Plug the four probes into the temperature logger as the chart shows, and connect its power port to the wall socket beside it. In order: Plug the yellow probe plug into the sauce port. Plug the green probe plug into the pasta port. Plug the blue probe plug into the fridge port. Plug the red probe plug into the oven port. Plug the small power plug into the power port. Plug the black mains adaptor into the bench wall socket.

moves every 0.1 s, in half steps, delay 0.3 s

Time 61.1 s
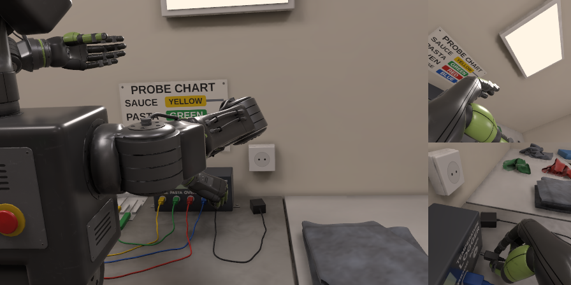C514 R502618532513585551597500476003t515533624i516557625m507544565r490541558l479541552e515544464 L445498483599491492491490401096t515512623i521394624m504394625r487393622l472396602e357559487

hold
R502498502500498500500
R503498505500496500500
R503496505500496500500
R501496504
R499496504
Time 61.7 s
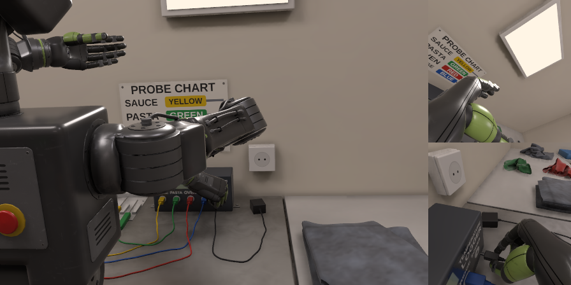C514 R502618533512585551597500476003t515533624i516557625m507545562r490542556l478542551e514544464 L445498482599491492491491401096t515512623i521394624m504394625r487393622l472396602e357559488

R499498506
hold
hold
Rt503511497r500501500
hold
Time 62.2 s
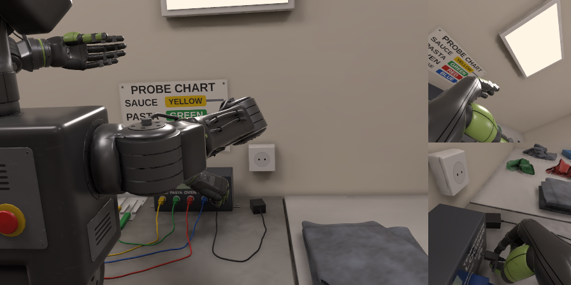C514 R503618534511585551598500478003t515533624i516557625m507545562r490542556l478542551e514544464 L445498482599491492491491401096t515512623i521394624m504394625r487393622l472396602e357559488

Rt503515495i502485495m500500501
R496498501t505529487i505472486m500499502r500500501l501499501
Rt507542476i509460474
R493498503t508542475i510459472m499500500
R493496505i510458471r500501499l500501499
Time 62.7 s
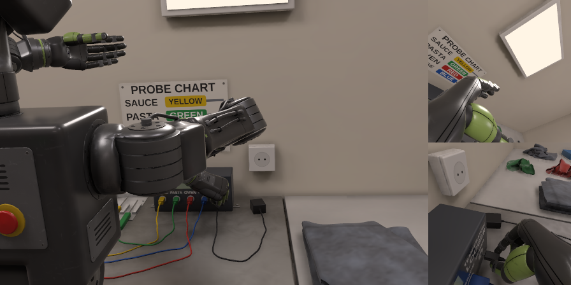C514 R503618535511585551598500478003t515533624i516557625m507545563r490543556l478542551e514544464 L445498482599491492491491401096t515512623i521394624m504394625r487393622l472396602e357559487

R493496505t507540477m500501499
R493498503i511456470
R495498503t507537479i511454469
hold
hold
